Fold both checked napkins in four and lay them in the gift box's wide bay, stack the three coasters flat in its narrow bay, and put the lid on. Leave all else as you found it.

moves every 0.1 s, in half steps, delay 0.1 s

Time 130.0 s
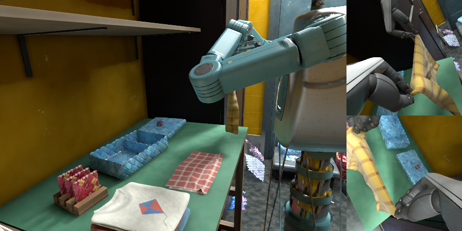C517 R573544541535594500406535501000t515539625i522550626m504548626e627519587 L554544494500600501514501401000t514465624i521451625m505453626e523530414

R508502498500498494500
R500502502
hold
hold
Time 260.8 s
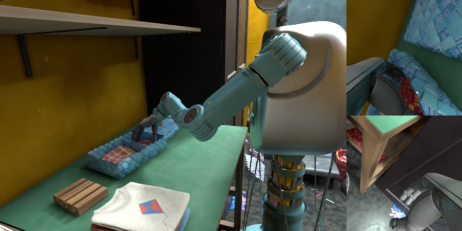C517 R616633574532594487413534535042t515518624i521575626m504575625e645517600 L462608493478591466585500447095t515507624i521398625m504397626e517564427

hold
Lt500502500
Lt500498501
hold
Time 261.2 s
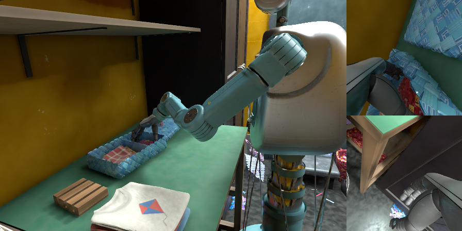C517 R616633574532594487413534535042t515518624i521575626m504575625e645517600 L462608493478591466585500447096t515514622i521394624m504394626e517564427

hold
L500496500
L500474500e488486498
L500446500
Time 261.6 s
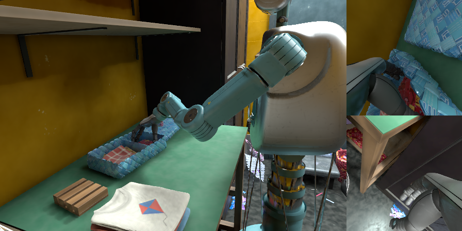C517 R616633574532594487413534535042t515518624i521575626m504575625e645517600 L462606493478591466585500447096t515512623i521394624m504394626e516563427

L500424502
L502420510502500498500
L505438538514496490500
L511464568528494482500
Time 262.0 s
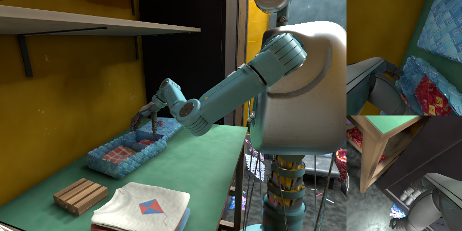C517 R616633574532594487413534535042t515518624i521575626m504575625e645517600 L463591496481593470585501447096t515512623i521394624m504394625e513559429

L517484588538492479500
L519498596544490479500
L519506600544490479500
L519508600544490479500
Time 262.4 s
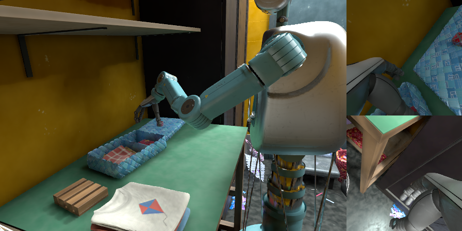C517 R616633574532594487413534535042t515518624i521575626m504575625e645517600 L467590517497600498589502454096t515512623i521394624m504394625e516559441

L519508600544490479500e519498544
L519510598544490479500e508488536
L517508596544492481500e500478530
L517510588542492481500e498476528
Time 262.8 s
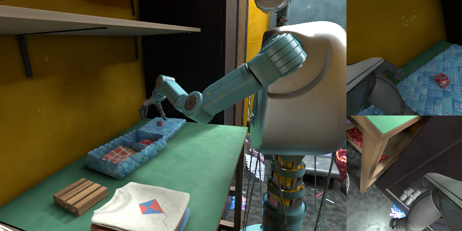C517 R616633574532594487413534535042t515518624i521575626m504575625e645517600 L471592540512595529592501460096t515512623i521394624m504394625e519556450

L513508570532492484500e500480524
L509506548524494490500e500486518
L504502526e500492508
L500500508506500498500
